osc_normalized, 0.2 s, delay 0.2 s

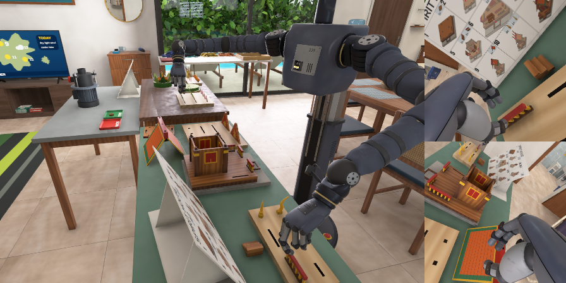R 500 -420 302, 0 0 -100, 45 89 1, 23, tips 15 28 124, 24 65 125, 6 65 125, -10 40 66, -22 39 59. L 598 452 103, 7 19 -98, -95 30 -1, 25, tips 15 -27 125, 24 -67 126, 6 -67 125, -10 -40 66, -21 -39 60. Base. Camera 1028 725 632, -47 -76 -44, -85 52 1

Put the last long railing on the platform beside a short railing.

[0.000, 0.000, 0.000, 0.000, 0.000, 0.000, 0.53, 0.000, 0.000, 0.000, 0.000, 0.000, 0.000, 0.000, 0.000, 0.000, 0.000, 0.000, 0.000, 0.000, 0.000, 0.000, 0.001, 0.002, -0.006, 0.000, 0.000, 0.000, 0.46, 0.000, 0.000, 0.000, 0.000, 0.000, 0.000, 0.000, 0.000, 0.000, 0.000, 0.000, 0.000, 0.000, 0.000, 0.000, 0.000, 0.000, 0.000]
